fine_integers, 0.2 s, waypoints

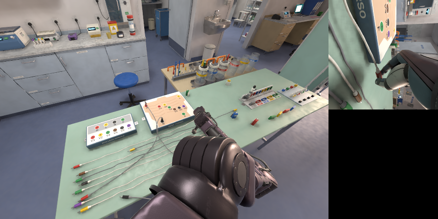R 159 -594 899, -34 -60 -73, 86 -51 2, 1, tips 13 30 105, 13 50 106, 6 37 56, -8 35 50, -18 34 45. Base. Head -56 48. Camera 93 -69 1482, 37 -56 -74, -83 -55 0
15933,-59433,89892,22694,12866,-8896,85,1288,3008,10463,1345,4999,10593,563,3706,5623,-808,3471,5041,-1773,3391,4535,0,0,0,-9856,8305

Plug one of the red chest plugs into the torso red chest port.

17319,-59714,91892,23189,12932,-6957,35,1388,4208,10063,1545,3799,10193,556,3702,5538,-893,3548,4952,-1773,3391,4335,32,44,7,-9751,8319
